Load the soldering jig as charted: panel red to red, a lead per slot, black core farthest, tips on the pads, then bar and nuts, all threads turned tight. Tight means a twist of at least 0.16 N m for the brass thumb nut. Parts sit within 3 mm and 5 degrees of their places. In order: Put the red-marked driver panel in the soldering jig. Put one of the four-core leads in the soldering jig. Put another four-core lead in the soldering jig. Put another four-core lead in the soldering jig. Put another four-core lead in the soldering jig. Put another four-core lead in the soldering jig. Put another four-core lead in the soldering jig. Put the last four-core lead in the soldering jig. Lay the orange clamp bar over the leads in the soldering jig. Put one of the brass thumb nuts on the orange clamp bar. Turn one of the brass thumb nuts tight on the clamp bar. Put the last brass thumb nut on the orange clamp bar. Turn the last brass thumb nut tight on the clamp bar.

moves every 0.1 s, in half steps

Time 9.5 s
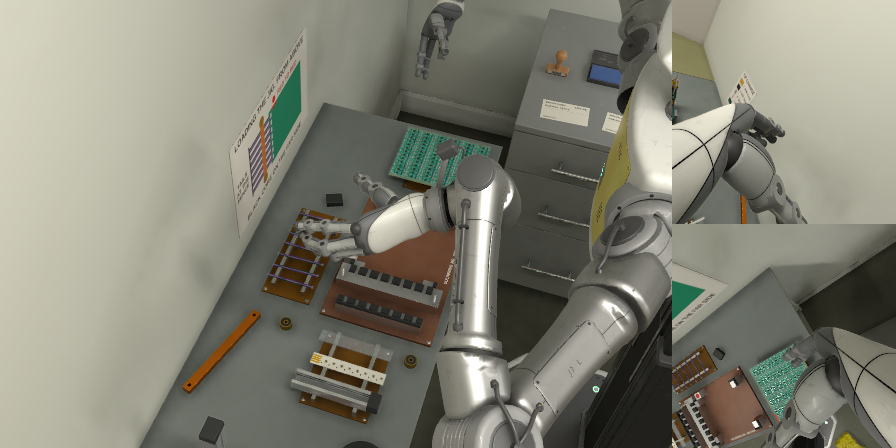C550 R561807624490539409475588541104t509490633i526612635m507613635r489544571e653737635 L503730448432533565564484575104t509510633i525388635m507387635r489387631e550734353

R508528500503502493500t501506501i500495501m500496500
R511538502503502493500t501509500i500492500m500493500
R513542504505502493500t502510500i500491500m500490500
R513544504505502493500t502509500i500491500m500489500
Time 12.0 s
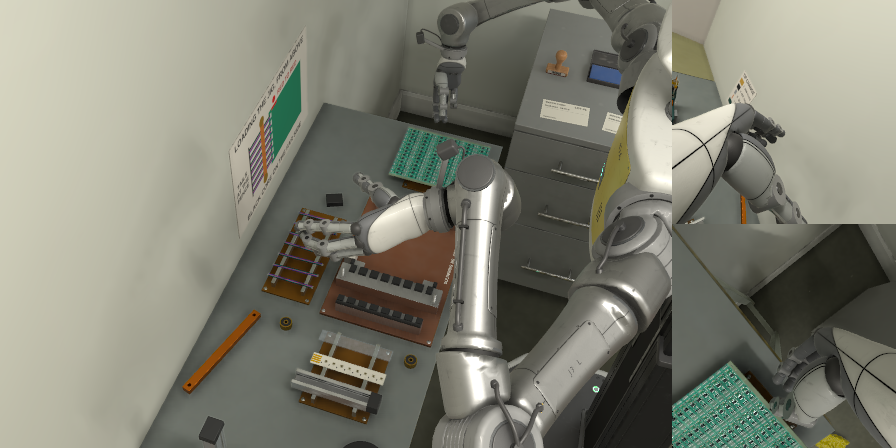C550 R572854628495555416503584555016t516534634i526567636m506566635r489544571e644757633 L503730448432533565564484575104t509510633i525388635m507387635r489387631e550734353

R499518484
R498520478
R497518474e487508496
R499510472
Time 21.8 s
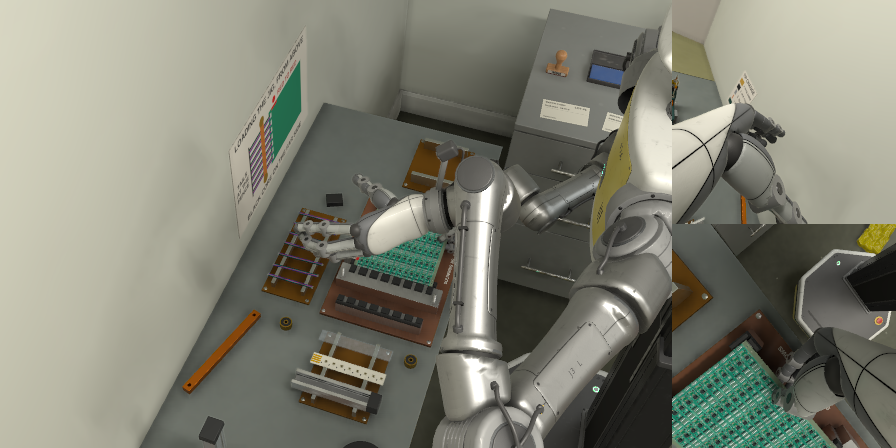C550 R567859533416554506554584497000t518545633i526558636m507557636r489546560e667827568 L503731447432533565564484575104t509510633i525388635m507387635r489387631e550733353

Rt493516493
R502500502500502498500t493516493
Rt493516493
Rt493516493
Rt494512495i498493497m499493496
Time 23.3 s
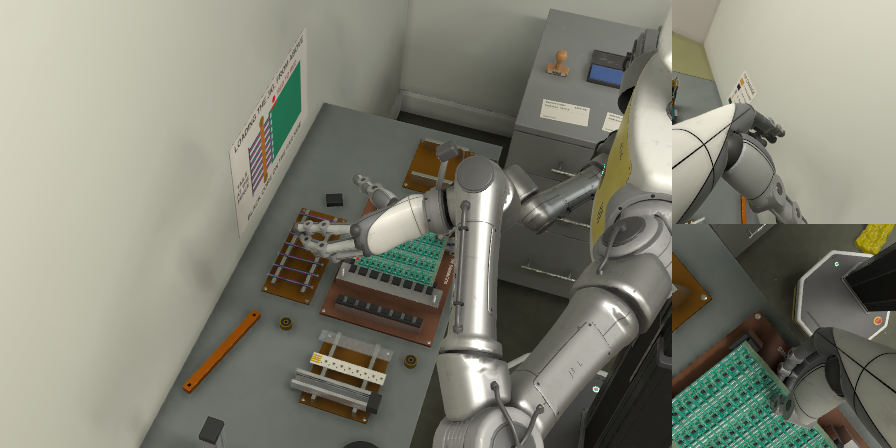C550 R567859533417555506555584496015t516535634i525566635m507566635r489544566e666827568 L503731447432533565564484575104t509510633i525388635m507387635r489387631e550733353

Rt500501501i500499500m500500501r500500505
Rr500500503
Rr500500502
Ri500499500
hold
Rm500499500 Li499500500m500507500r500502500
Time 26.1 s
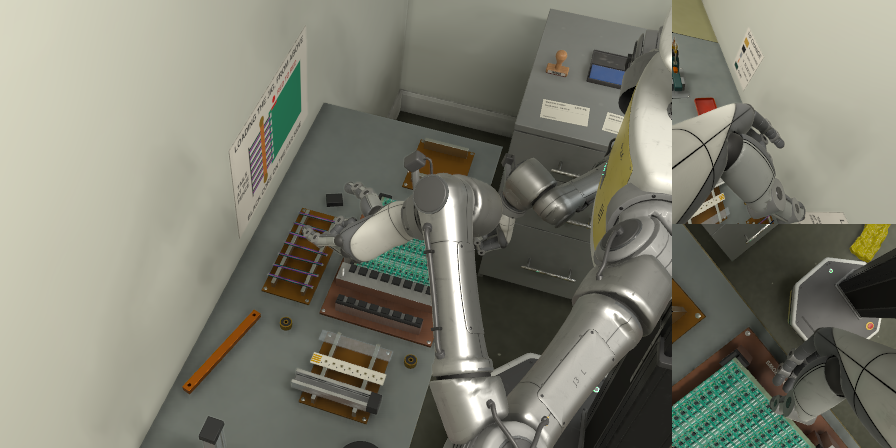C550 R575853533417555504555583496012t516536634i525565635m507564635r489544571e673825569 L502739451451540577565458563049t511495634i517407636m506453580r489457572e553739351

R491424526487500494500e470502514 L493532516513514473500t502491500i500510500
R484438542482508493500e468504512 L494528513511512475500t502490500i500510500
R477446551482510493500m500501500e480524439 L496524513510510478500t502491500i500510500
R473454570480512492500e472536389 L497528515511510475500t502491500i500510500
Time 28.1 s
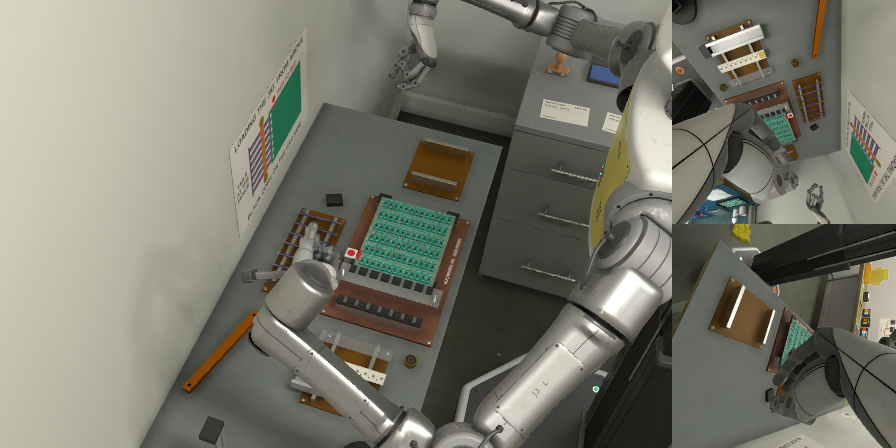C550 R542816620437576482555528421013t516536635i525565635m507565635r489544571e638784622 L496779471505500600478402501005t516465634i517435635m507453580r489457571e551783371

L499542516515492464500
R502498498500500500500 L499540516515490464500i500499500
R504498497 L498540519514490465500
L498542519513490463500
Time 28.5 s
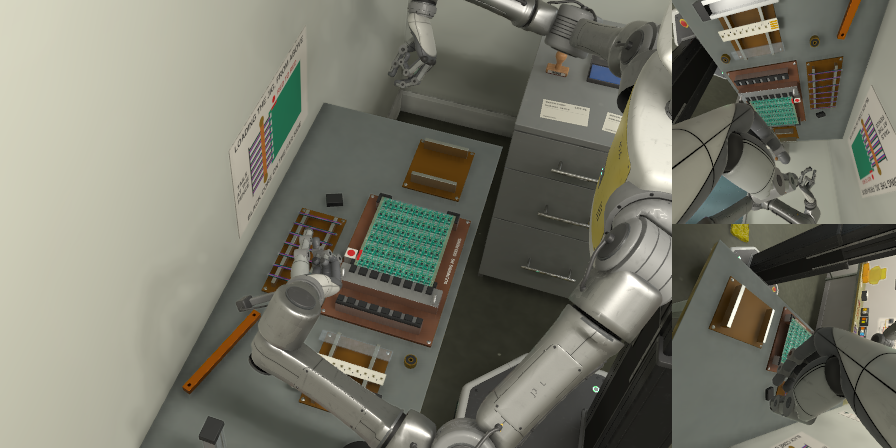C550 R542816620437576482555527421013t516536635i525565635m507565635r489544571e638784622 L495788475497489599454412489006t516466634i517434635m507453580r489457571e554792376

L500540518511488463500
L500540518512486465500
L500540518510484466500
L500540518509484464500
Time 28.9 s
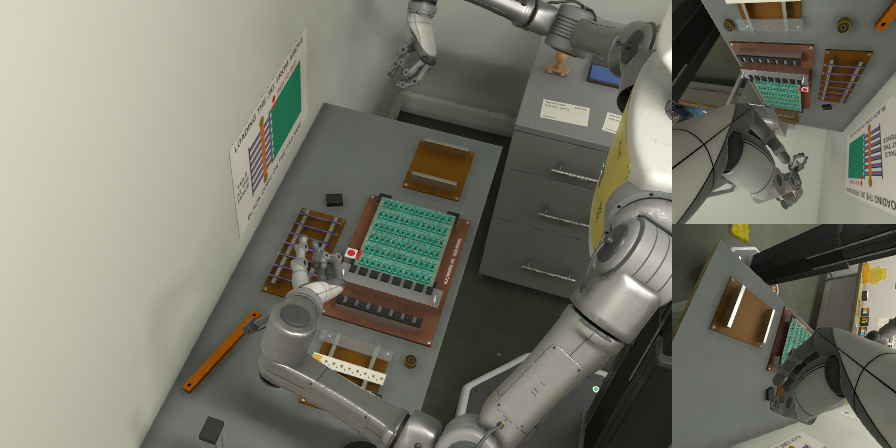C550 R542816620437576482555528421013t516536635i525565635m507565635r489544571e638784622 L494796480483484597434428477006t516466634i517434635m507453580r489457571e557799382

L502538520507484464500
L501538518505482464500e521536526
L501536518504482467500e521534524
L501538518504482467500e521528522
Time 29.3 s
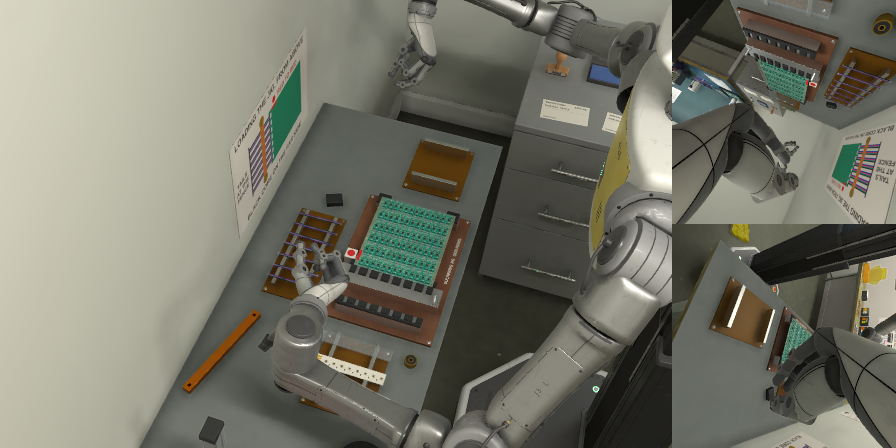C550 R542816620437576482555528421013t516536635i525565635m507565635r489544571e638784622 L493805484468487594422448466006t516466634i517434635m507453580r489457571e562806386

L500536518503480465500
L500538518501478465500
L500538518501478465500
L500538518500480467500
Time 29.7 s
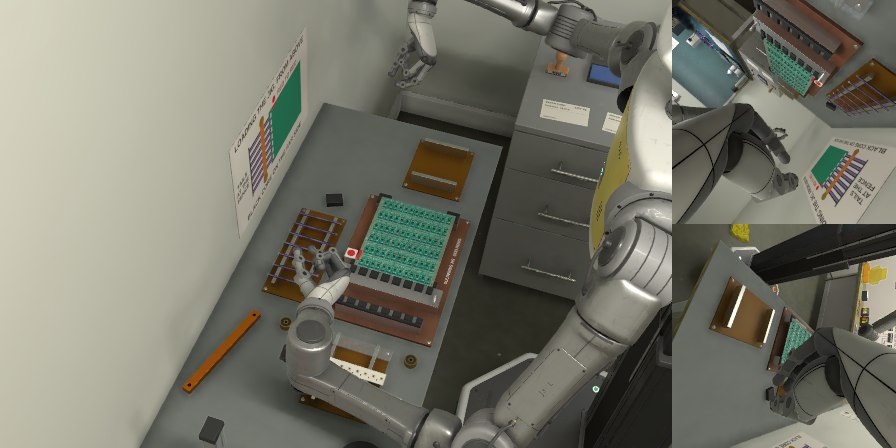C550 R542816620437576482555528421013t516536635i525565635m507565635r489544571e638784622 L492812487454495588417467455006t516466634i517434635m507453580r489457571e567811389

L500540518500478467500
L501540518498478468500
L501540518496478468500
L499542516493478467500
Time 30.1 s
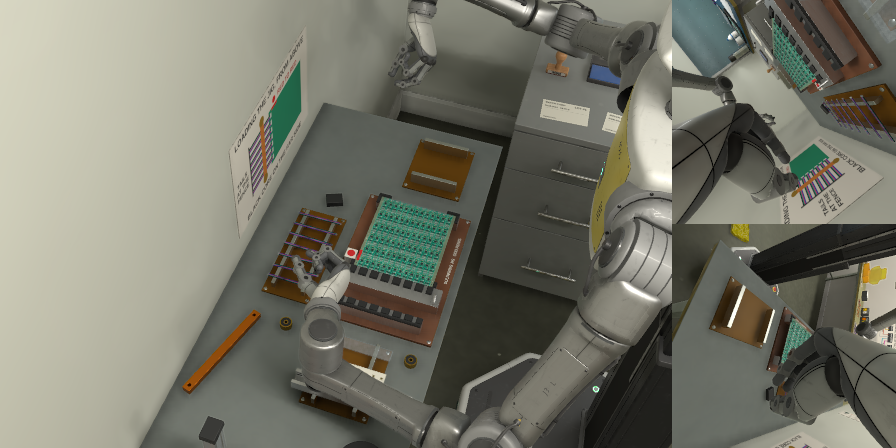C550 R542816621437576482555528421013t516536635i525565635m507565635r489544571e638784622 L491821491441509580420486442006t516466634i517434635m507453580r489457571e571814392

L499544516492476467500
L499544516490476469500
L499544516488476470500
L499544516488478470500
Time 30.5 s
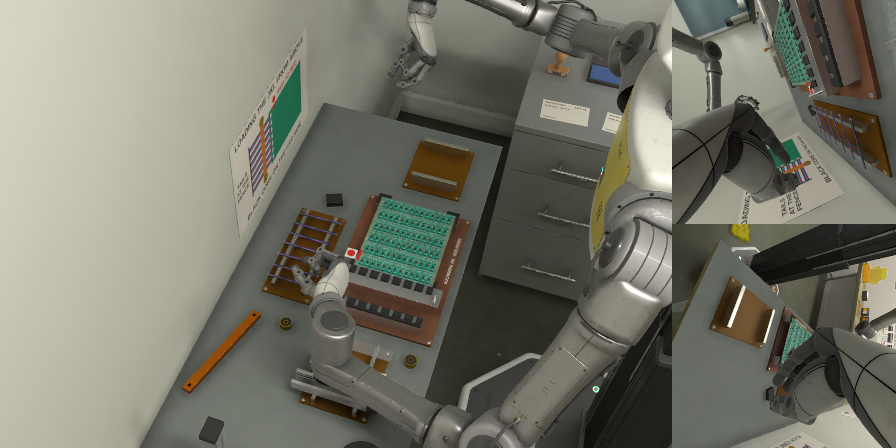C550 R542816621437576482555528421013t516536635i525565635m507565635r489544571e638784622 L490832495433529568429499430006t516466634i517434635m507453580r489457571e572815392

L497544517486478470500
L497546517486478470500
L496544519484478472500
L496544521484478471500e464484515
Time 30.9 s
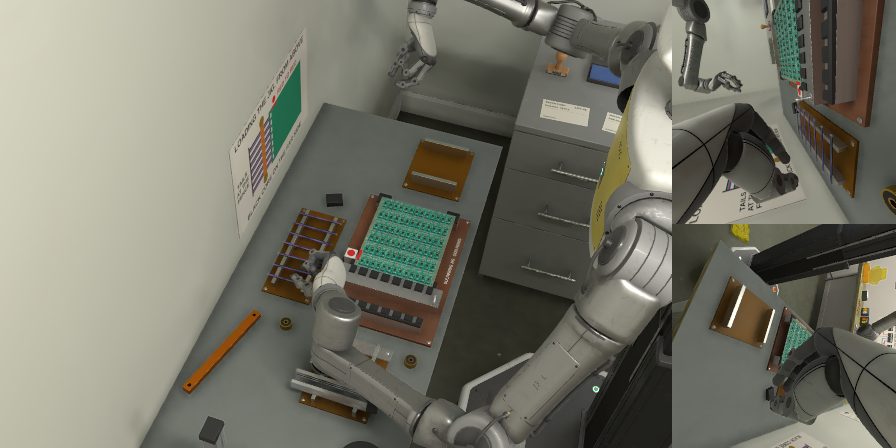C550 R542816621437576482555528421013t516536635i525565635m507565635r489544571e638784622 L488844499431553550443505418006t516466634i517434635m507453580r489457571e567813393

L494542522486476470500e461482520
L494544524486476470500e456478525
L493540526486478470500e451476530
L494534524487482474500e456480535
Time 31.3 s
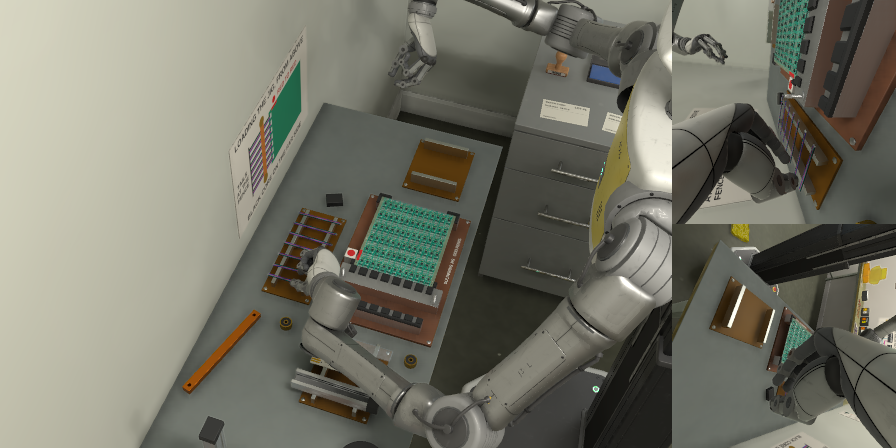C550 R542816621437576482555528421013t516536635i525565635m507565635r489544571e638784622 L487854504438571533459507409006t516466634i517434635m507453580r489457571e558808397

L496526519490484480500
L498512511493490487500
hold
L504498497
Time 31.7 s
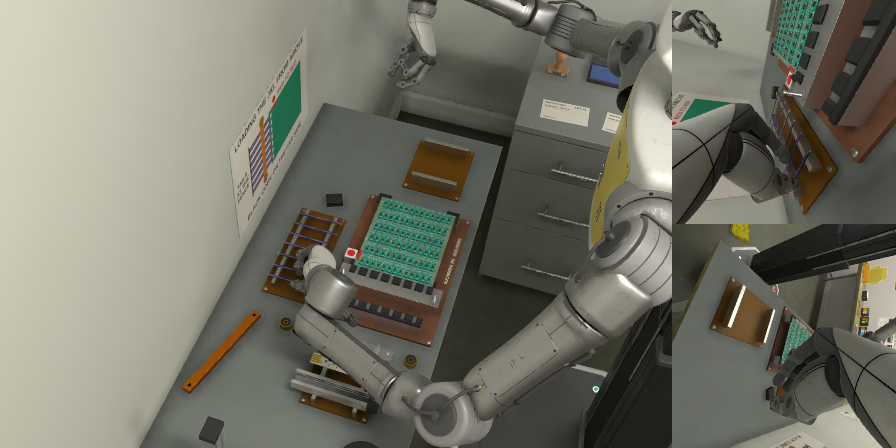C550 R542816621437576482555528421013t516536635i525565635m507565635r489544571e638784622 L486857506441577526465505406006t516466634i517434635m507453580r489457571e554806401

hold
hold
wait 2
R499498496
L504496497
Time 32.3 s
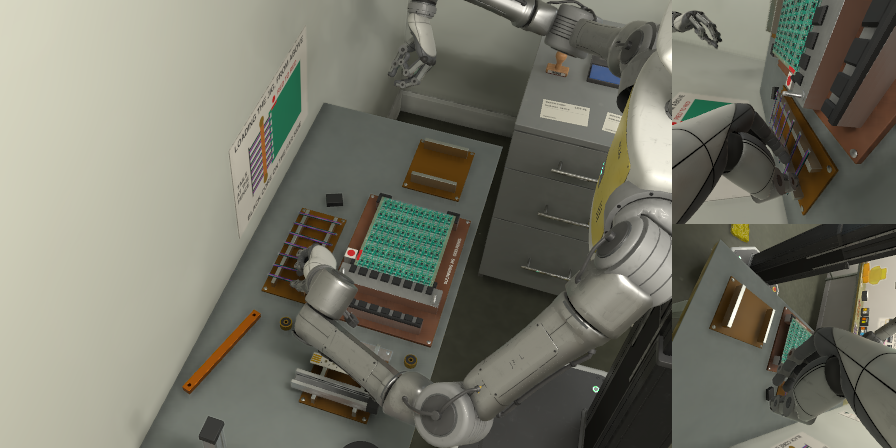C550 R541816620437576482555527421013t516536635i525565635m507565635r489544571e638784622 L487857506441577526465506406006t516466634i517434635m507453580r489457571e554806401

hold
hold
hold
L500508500
L498518502
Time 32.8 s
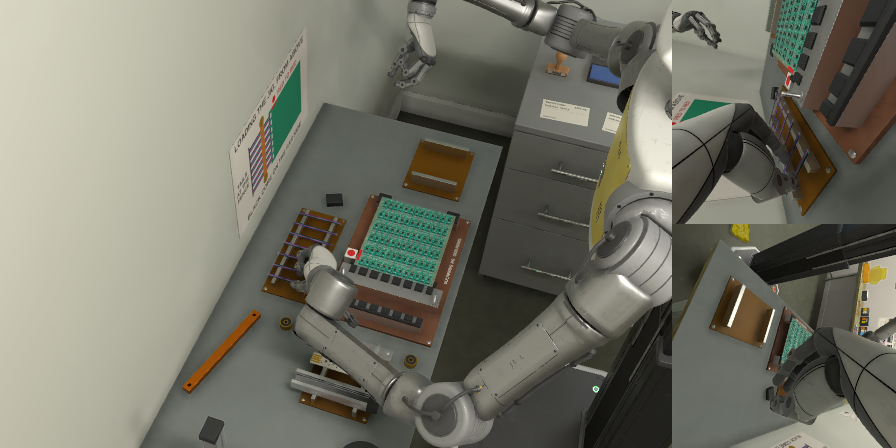C550 R541816620437576482555528421013t516536635i525565635m507565635r489544571e637784622 L487858506442577527465506406006t516466634i517434635m507453580r489457571e554807402

L498522500502500500500
L500518498
L502510498
hold
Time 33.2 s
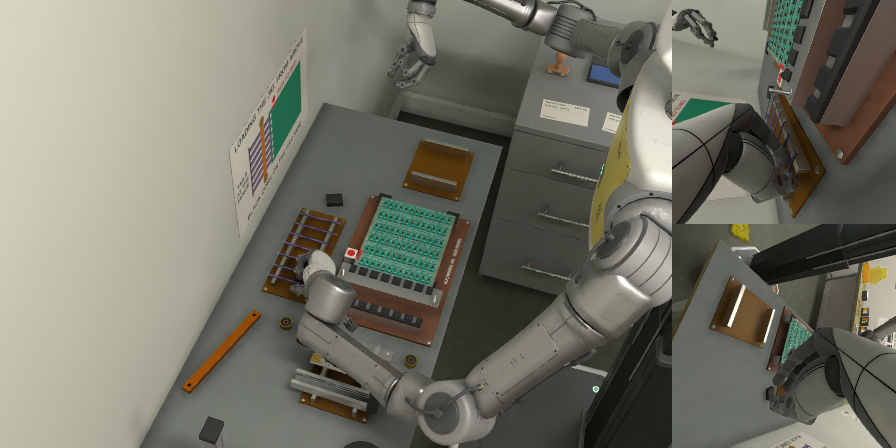C550 R541816620437576482555528421013t516536635i525565635m507565635r489544571e637784622 L486862506442577527465506407006t516466634i517434635m507453580r489457571e556808404

hold
Lt500499500i500501500
Lt501495500i500504500
hold
Lt501496500i501504500
Li500502499m500500499r500499499
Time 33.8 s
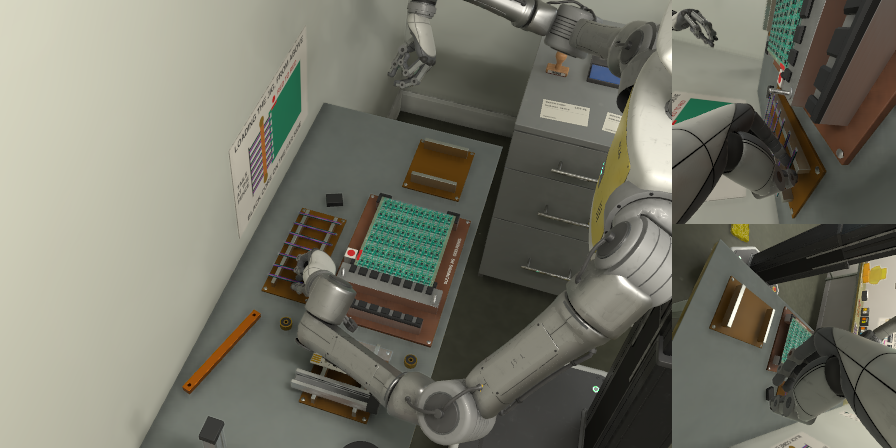C550 R541816620437576482555528421013t516536635i525565635m507565635r489544571e637784622 L486862506442577527465506407000t517461634i517438635m507453580r489457571e556808404

Lt500498499i500502499m500500498r500499498
Lt500499500i500501500m500501500r500500501
Lt500498499i500501500m500501500r500501500
L502496498t500499500m500500498r500500499
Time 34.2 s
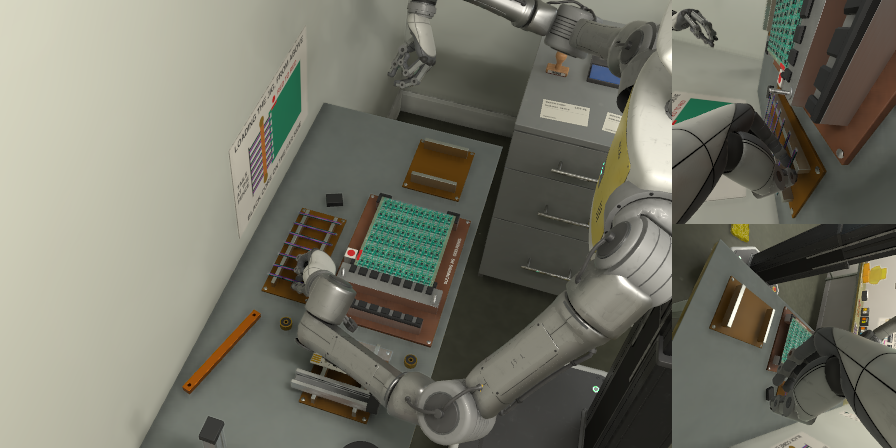C550 R541816620437576482555528421013t516536635i525565635m507565635r489544571e637784622 L486862506442577527465506407000t517460634i517439635m507453580r489457571e556808404

L504482497500502500500r500499497
L504466497500506500500t500499500m500500497
L507450495500518502500
L512444489500528502500r500500499
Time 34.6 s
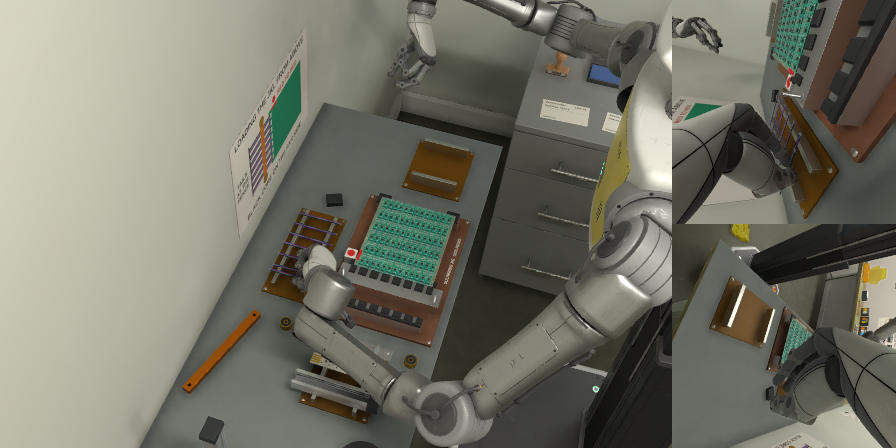C550 R541816620437576482555528421013t516536635i525565635m507565635r489544571e637784622 L487857506442577529462506408000t517460634i517439635m507453577r489456568e554806401

L524450487502536500500
L535464483502538500500i500501500
L549480480502540500500
L557492477500540500500
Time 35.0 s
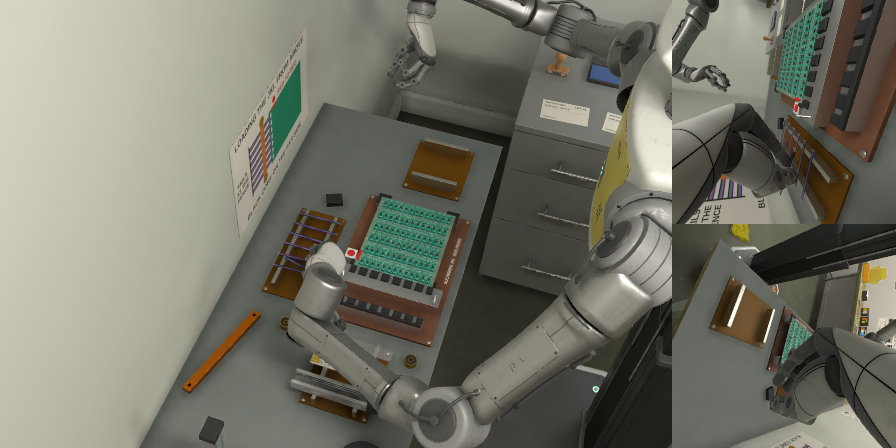C550 R541816620437576482555527421013t516536635i525565635m507565635r489544571e637784622 L494848504452576545437506422000t517460634i517439635m507453576r489456568e552804397

L561498476500538500500t500498500
L563500478502538500500i500502499
L565500477502540498500
L562500476502540498500t500498499
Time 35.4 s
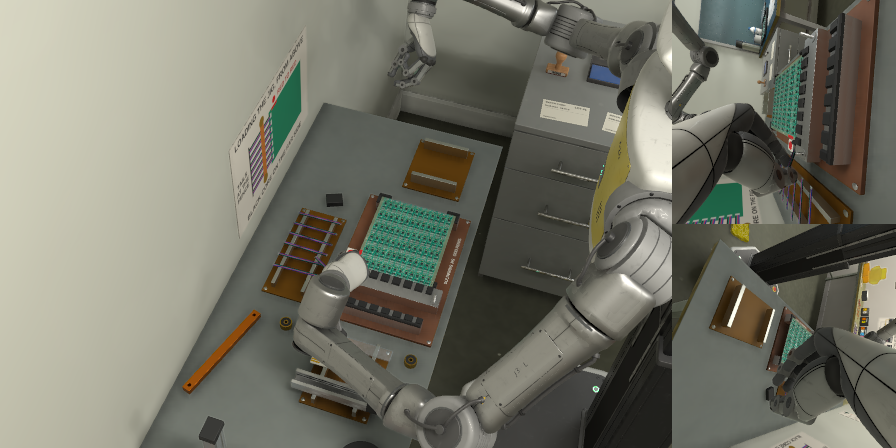C550 R541816620437576482555528421013t516536635i525565635m507565635r489544571e637784622 L507848500466575556418507443000t517460634i517440635m507453576r489456568e554803393

L562500476500538500500i500502500
L563500478500538500500
L563500478500540500500
L561500478502540500500
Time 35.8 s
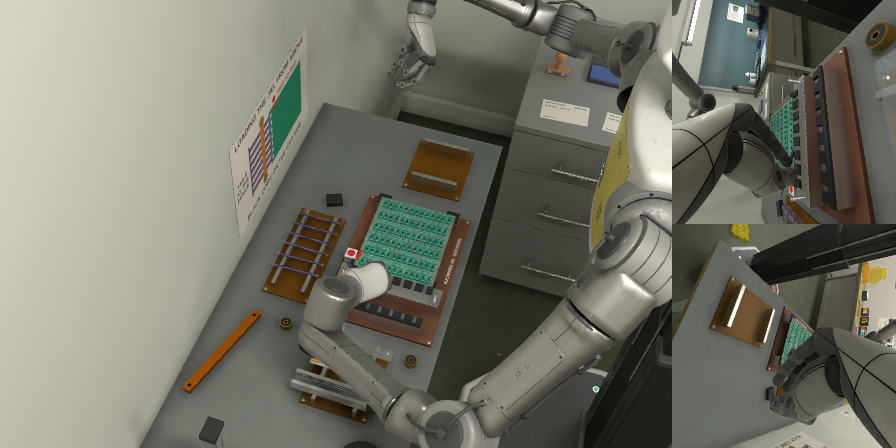C550 R541816620437576482555528421013t516536635i525565635m507565635r489544571e637784622 L521848495482575564406506467000t517460634i517440635m507453576r489456568e554802391

L561500480502540498500
L563498480500540498500
L563498480500540500500e495500505
L563500480500538500500
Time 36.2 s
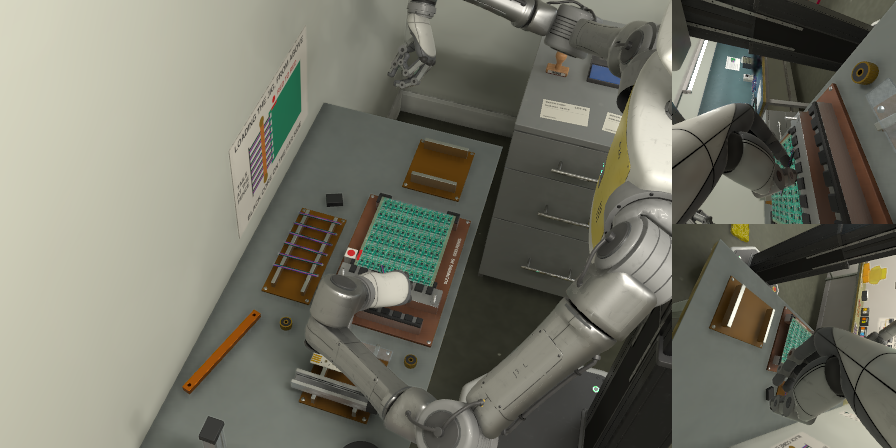C550 R541816620437576482555527421013t516536635i525565635m507565635r489544571e637784622 L534848492501575567400506494000t517460634i517440635m507453576r489456567e553801390

L563502480500538500500
L559502480500540500500
L548512483500540498500
L537524489500538498500
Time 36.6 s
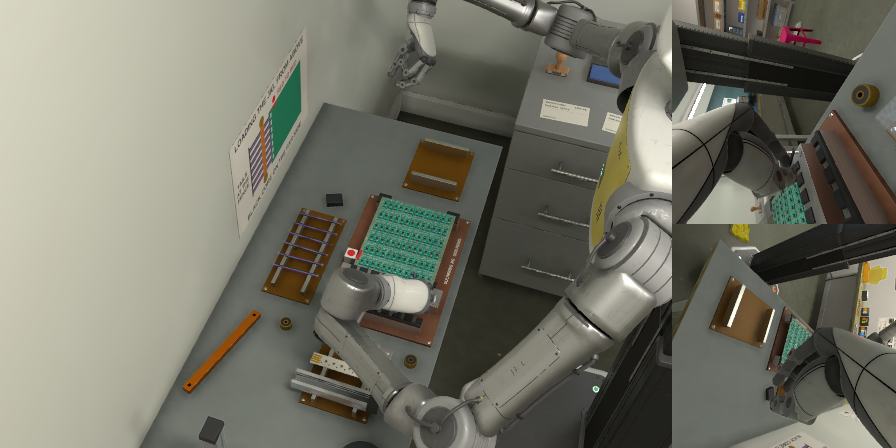C550 R541816620437576482555528421013t516536635i525565635m507565635r489544571e637784622 L546849488519574564402506521000t517460634i517440635m507453576r489456567e552801391

L519534494500528500500
L507534497500516500500
L502522498500508500500
hold
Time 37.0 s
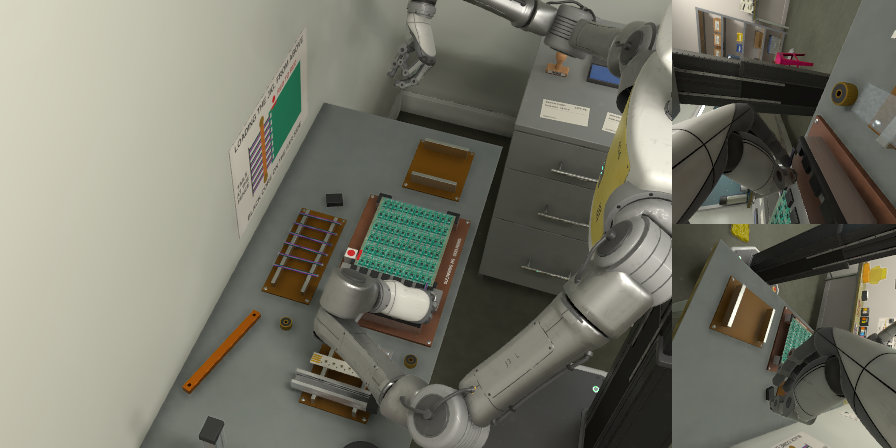C550 R541816620437576482555527421013t516536635i525565635m507565635r489544571e637784622 L549855487528574561406506535000t517460634i517440635m507453576r489456568e551802396

R504496497
hold
L502498498502500500500
L500504498507502497500
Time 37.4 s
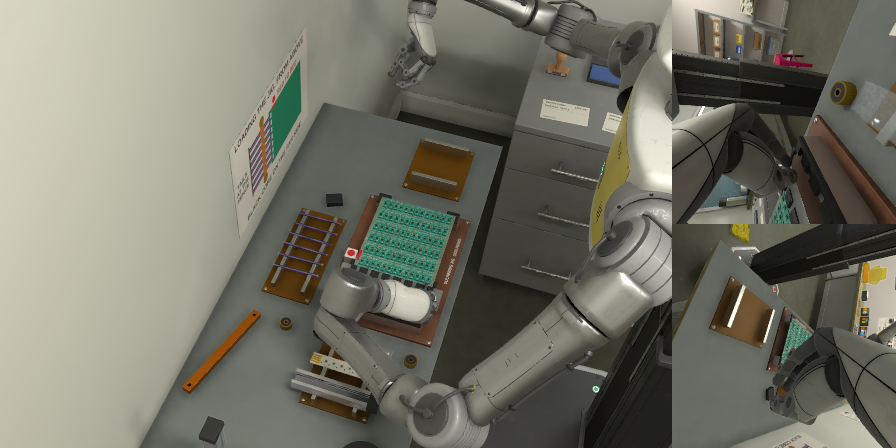C550 R541816620437576482555528421013t516536635i525565635m507565635r489544571e638784622 L549855487528574561407506536000t517460634i517440635m507453576r489456567e551802396

L498508498511502496500
L500510500509502496500
L502508498
L502508498
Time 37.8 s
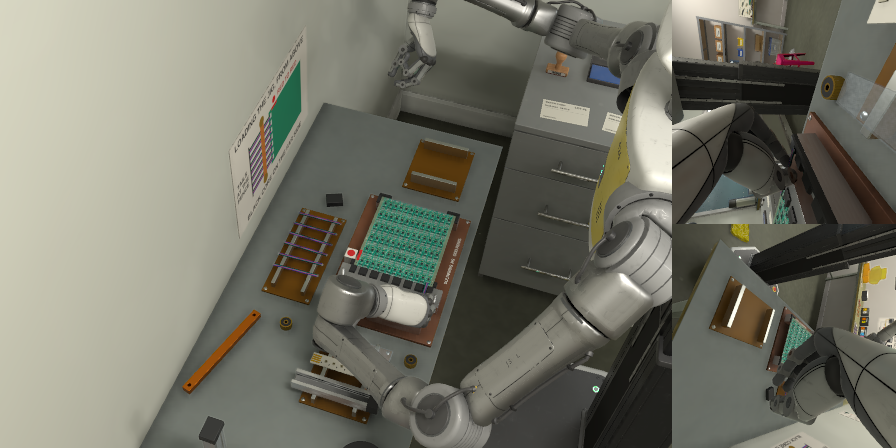C550 R541816620437576482555528421013t516536635i525565635m507565635r489544571e637784622 L549857487531569565407507537000t517460634i517440635m507453576r489456567e552803397

L502506498
L502504498
hold
hold
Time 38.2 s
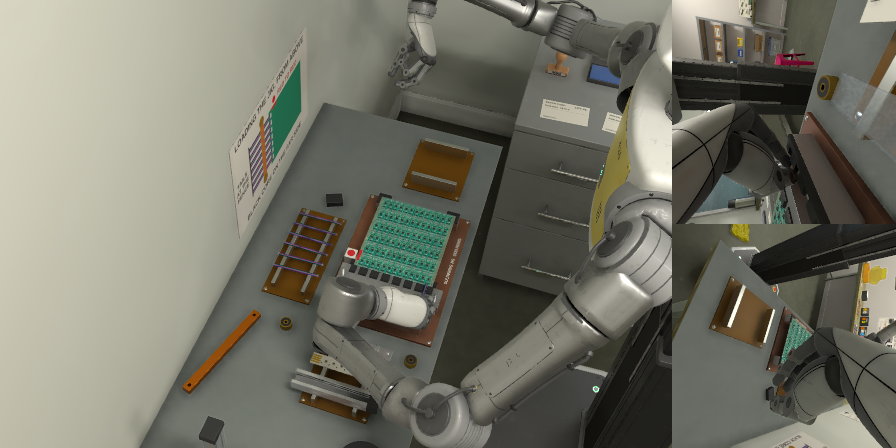C550 R541816620437576482555528421013t516536635i525565635m507565635r489544571e637784622 L549858487531569565407506537000t517460634i517440635m507453576r489456567e552803397

hold
L502498498t500499500i500501500
Lt500499500i500501500
Lt500501500i500499500
L502498498
Lt500501500i500498500
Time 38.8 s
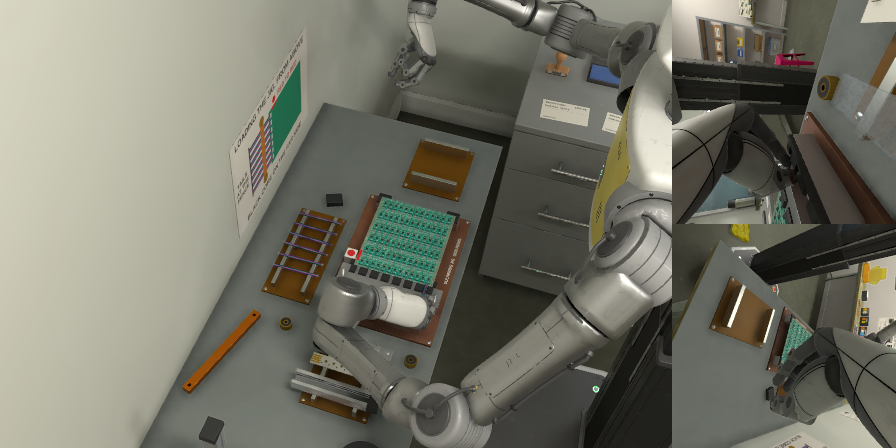C550 R541816620437576482555528421013t516536635i525565635m507565635r489544571e637784622 L549858487531569565407506537000t517461634i517439636m507453576r489456567e552803397

Lt500502500
Li500497500
Lm500500502r500500502
Lr500501503
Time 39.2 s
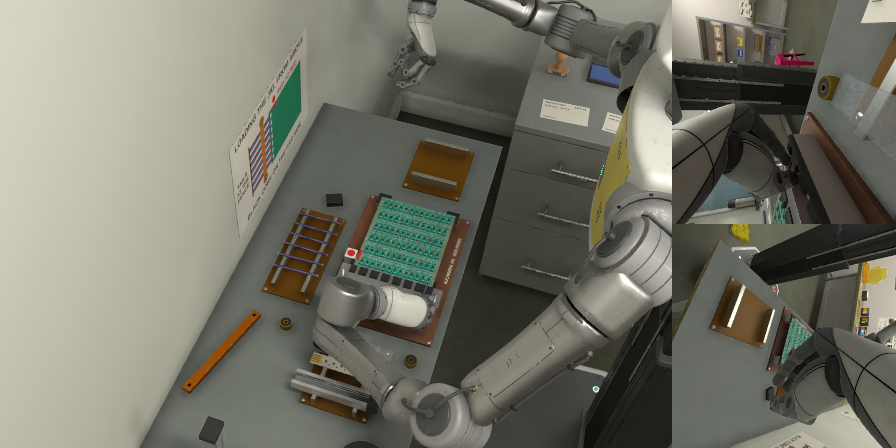C550 R541816620437576482555528421013t516536635i525565635m507565635r489544571e637784622 L549858487531569565407506537001t516462634i517437635m507453576r489456568e552803397

Li499499500m500500502
Lm500500502r500500502
Lt500501500m500500502
hold
L502488498
L500472498
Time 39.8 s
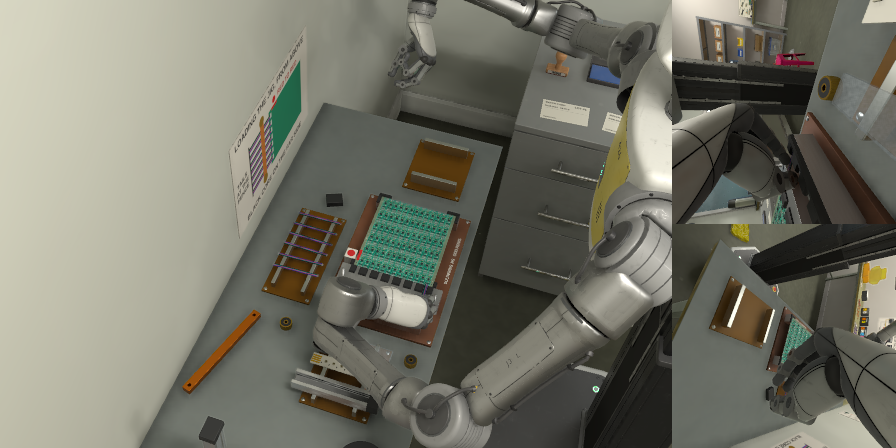C550 R541816620437576482555528421013t516536635i525565635m507565635r489544571e637784622 L549858487531570565407506537003t516463634i517436635m507453580r489456571e552803397

L494460501500490500500
L487454507498476500500
L478462512498466500500
L467476519500462498500
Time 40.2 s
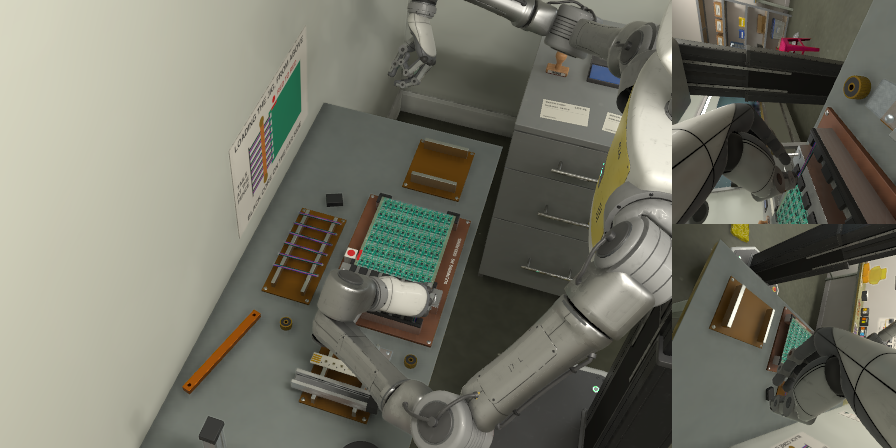C550 R541816620437576482555528421013t516536635i525565635m507565635r489544571e637784622 L546849489521571568403507523003t516463634i517436635m507453580r489456571e552802393

L458488525500462498500
L452496528498462500500
L451498530498462500500
L453498530498460500500
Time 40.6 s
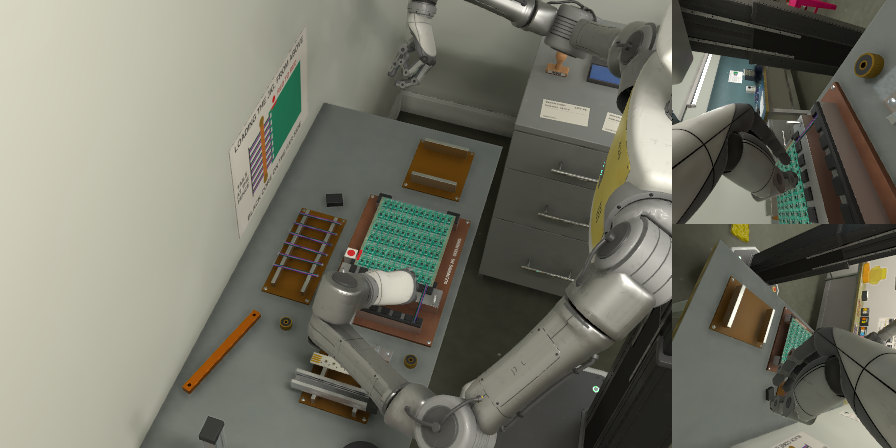C550 R541816620437576482555528421013t516536635i525565635m507565635r489544571e637784622 L536848494505572570400508500003t516464634i517436635m507453580r489456571e553803393

L452498528500460500500e512514510
L454500527500460500500
L453500530498460500500
L451498530498462500500
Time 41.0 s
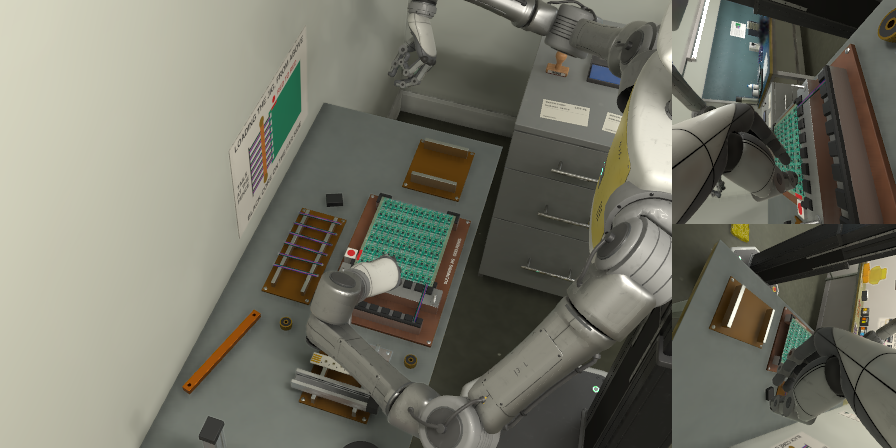C550 R541816620437576482555528421013t516536635i525565635m507565635r489544571e638784622 L524848502484573567406508468003t516464634i517436635m507453580r489456571e555805394

L451498532498462500500
L453498532498460500500
L453496532498460500500
L451496530498462500500
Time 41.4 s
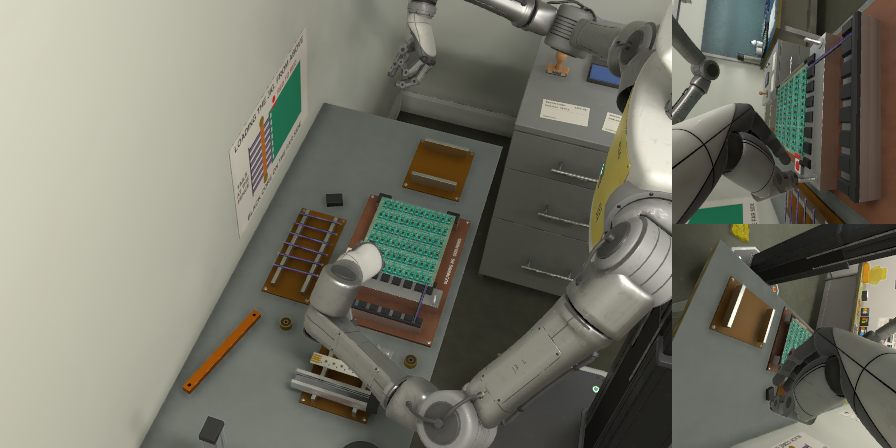C550 R541816620437576482555528421013t516536635i525565635m507565635r489544571e637784622 L513848508467574558418508443003t516464634i517436635m507453580r489456571e555806398

L451498532498462500500
L453502532498460500500
L455506531498460500500
L457510529498462502500
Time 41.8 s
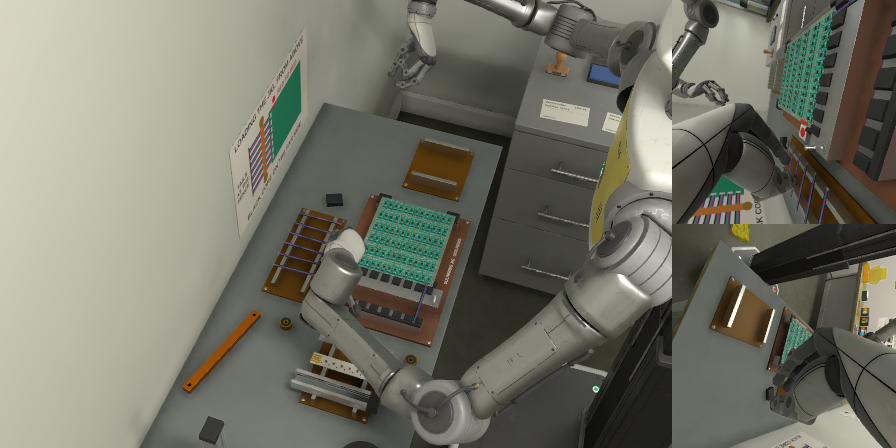C550 R541816620437576482555528421013t516536635i525565635m507565635r489544571e638784622 L502849515453576545437507422003t516464634i517436635m507453580r489456571e552805402

L461516528498462502500
L464526525498462500500e497508537
L470530522498464500500
L479530516498470500500
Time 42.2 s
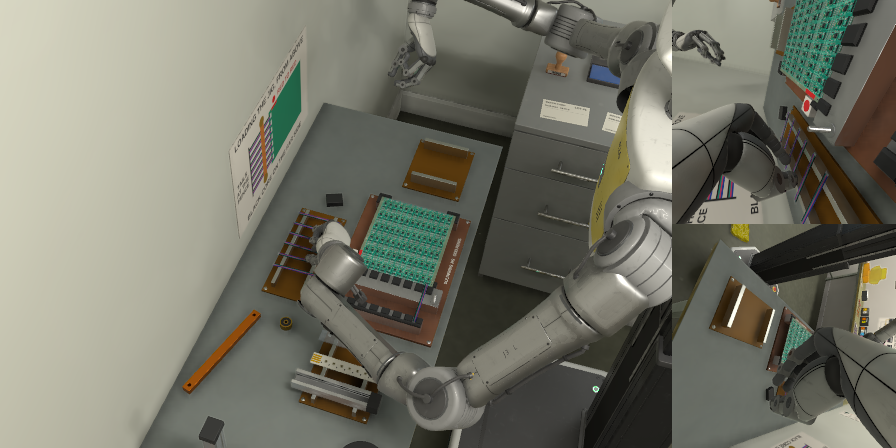C550 R541816620437576482555528421013t516536635i525565635m507565635r489544571e638784622 L493854520443577530460506409003t516464634i517436635m507453580r489456571e551806409

L487520509498480500500
L496508503
hold
L502500498
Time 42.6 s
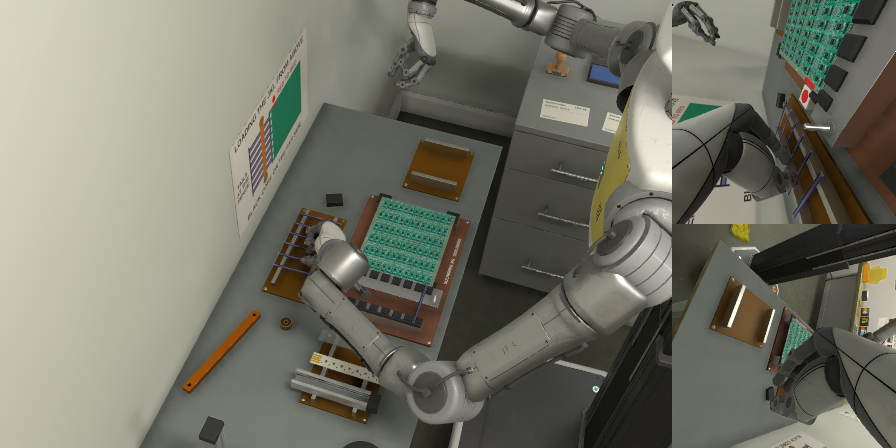C550 R541816620437576482555528421013t516536635i525565635m507565635r489544571e638784622 L491857521441577524468506405003t516464634i517436635m507453580r489456571e552807411

hold
hold
L504508497t500502500i500498500
L504518497
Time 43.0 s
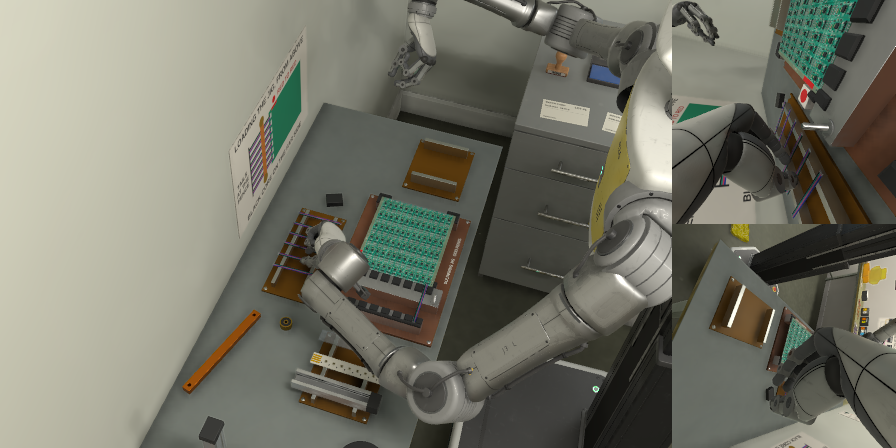C550 R541816620437576482555528421013t516536635i525565635m507565635r489544571e638784622 L491858521441577524468505405004t516464634i517435635m507453580r489456571e552807412

L502520498
L502516498
hold
L502502498
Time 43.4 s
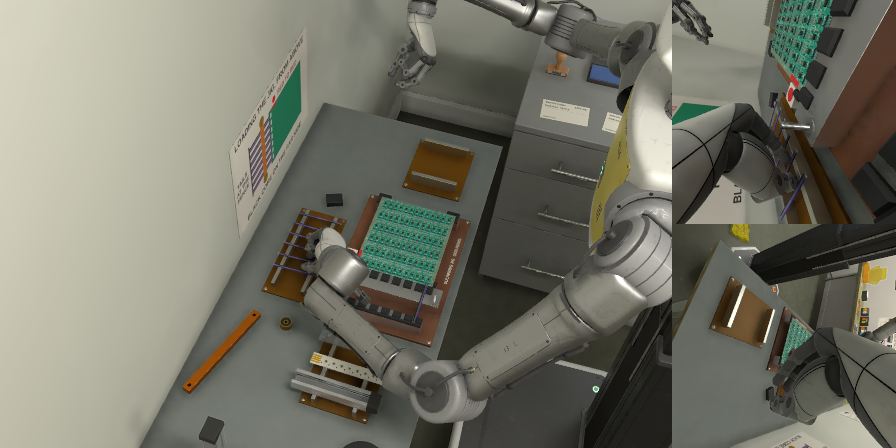C550 R541816620437576482555528421013t516536635i525565635m507565635r489544571e638784622 L492862521441577524468505405006t516465634i517434635m507453580r489456571e553809413

hold
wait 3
Lt500497500i500503500
Lt501495500i500505500
hold
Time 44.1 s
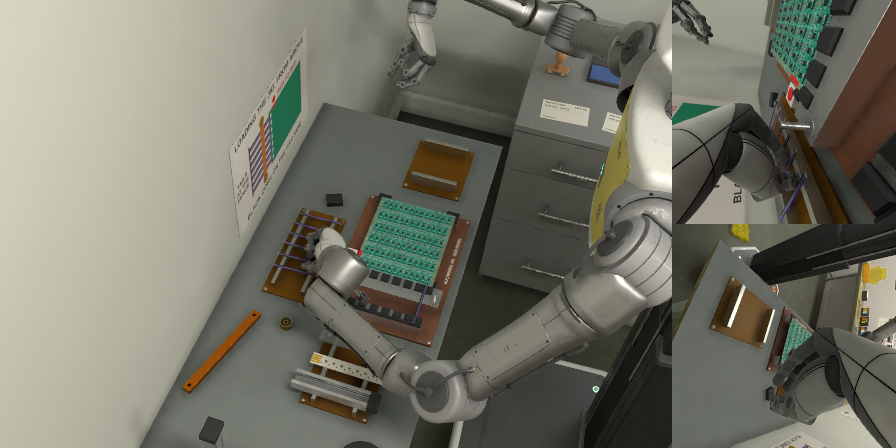C550 R541816620437576482555528421013t516536635i525565635m507565635r489544571e638784622 L491862521441577524468505405002t516463634i517436636m507453580r489456571e553809413

Lt500499500i500501500
Lt500498499i500503499m500500498r500500499
Lt500500501i500501500m499500500r500501500
Lt500499500i500501500m500500501
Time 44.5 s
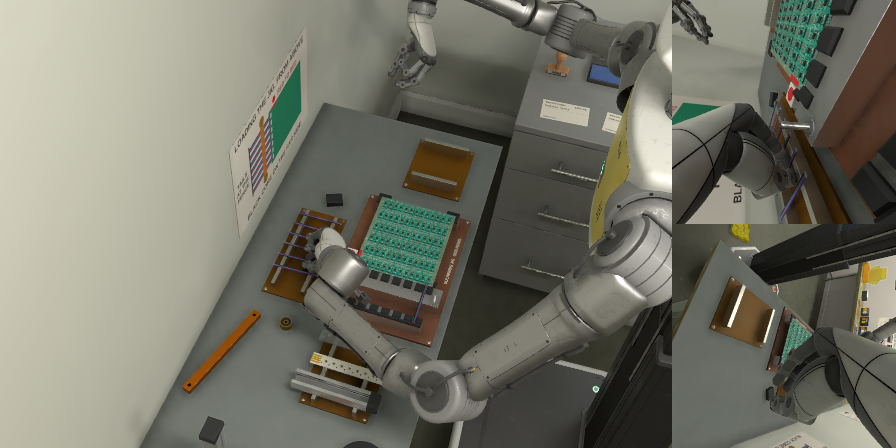C550 R541816620437576482555528421013t516536635i525565635m507565635r489544571e638784622 L491862521441577524468505405000t517461634i517439635m507453579r489456571e553809413

Li500502500m500500499r500500499
L502488498t500497499i500503499m500500497r500499498
L502474498502502500500r500499497
L505456495502512500500m500500498
